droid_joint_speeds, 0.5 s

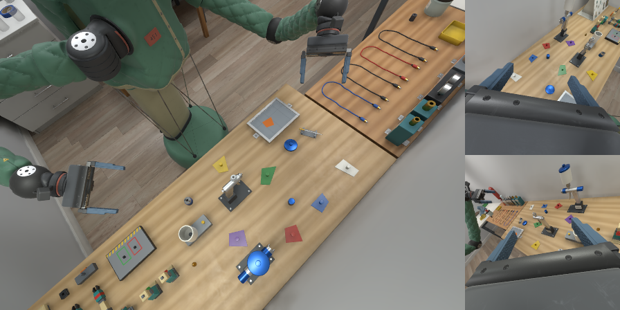R joints 80 137 -86 138 -29 24 -47, 389 -594 351, 87 36 -33, 28 -92 -27, 110. L joints 51 19 -30 106 -108 81 -25, 801 -31 345, 25 -80 -55, -97 -20 -15, 110. Torso joints 631. Base. Camera 817 -563 911, -27 31 -91, 90 42 -12

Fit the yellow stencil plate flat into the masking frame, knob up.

[-0.01, 0.00, 0.01, 0.01, 0.00, -0.01, 0.00, 0.00, 0.00, 0.00, 0.00, 0.00, 0.00, 0.00, 0.00, 0.00, 0.000, -0.015, -0.200, -0.003]
